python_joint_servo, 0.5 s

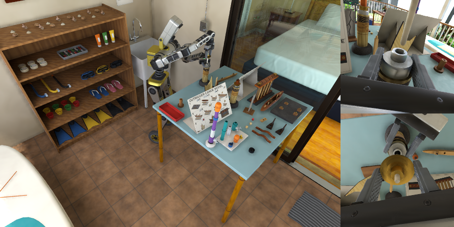R joints 118 -13 -88 41 -69 107 -104, 465 82 1236, 0 -1 -100, 31 95 0, 55. L joints 19 35 -15 120 -94 42 -33, 468 78 1127, 50 -87 -4, -87 -50 0, 46. Torso joints 465. Base. Camera 832 -1802 2211, -28 68 -68, 93 38 0
right.servo_j([2.055, -0.224, -1.532, 0.715, -1.202, 1.876, -1.819])
right.gripper.move(0.055)
left.servo_j([0.337, 0.605, -0.270, 2.096, -1.641, 0.741, -0.570])
left.gripper.move(0.046)
torso.move(0.465)
base.move(0.000, 0.000, 0.000)

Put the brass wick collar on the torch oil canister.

right.servo_j([2.032, -0.192, -1.534, 0.780, -1.206, 1.845, -1.790])
right.gripper.move(0.045)
left.servo_j([0.337, 0.603, -0.271, 2.094, -1.641, 0.742, -0.571])
left.gripper.move(0.036)
